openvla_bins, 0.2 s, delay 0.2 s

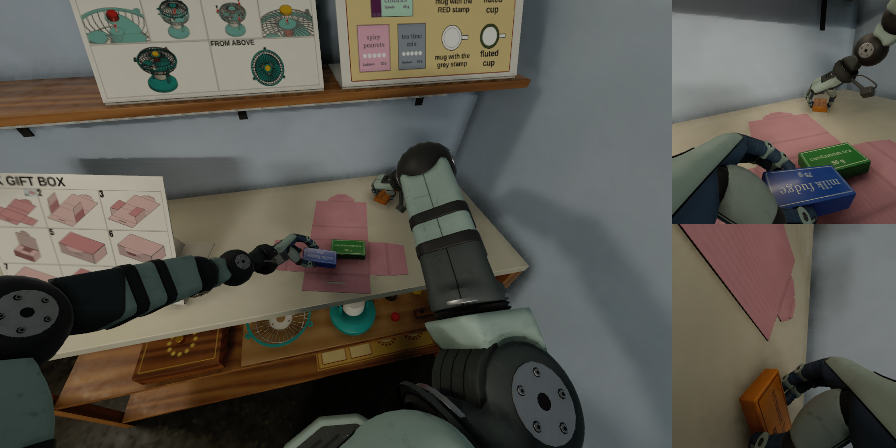R 168 -102 864, 25 32 91, -84 -39 37, 39, tips 13 13 104, 20 66 105, 5 65 105, -9 34 51. L -59 80 632, 75 43 51, 2 75 -66, 35, tips 12 -15 104, 19 -63 105, 6 -63 105, -9 -36 47. Base. Head -34 46. Camera 1345, 0 -69 -72

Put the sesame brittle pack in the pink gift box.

128 128 128 128 128 128 76 128 128 128 128 128 128 128 128 128 128 128 128 128 128 128 128 128 128 64 128 128 128 128 128 128 128 128 128 128 128 128 128 128 128 128 128
